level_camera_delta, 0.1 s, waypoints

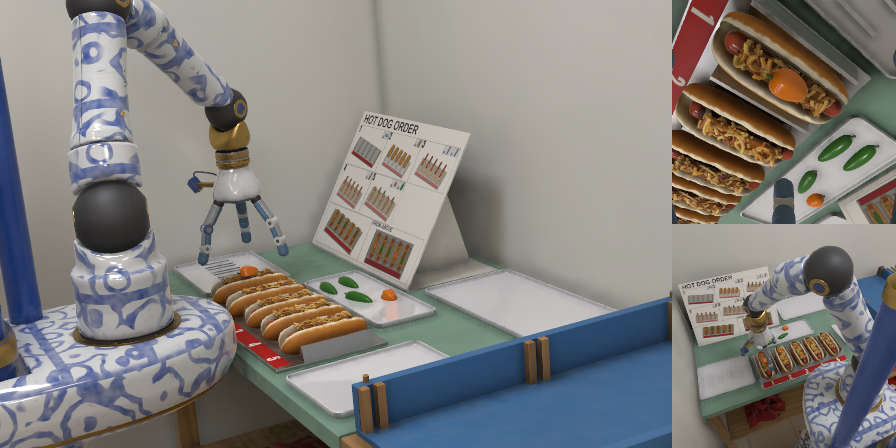R -212 509 1905, 1 100 -1, 85 -1 53, 142, tips 0 -82 146, 71 41 147, -71 41 147. Base. Camera 609, -2 24 97, 100 9 0

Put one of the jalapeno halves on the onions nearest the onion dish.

R508500498500506500500t500507500i497498499m503499500 B500500500
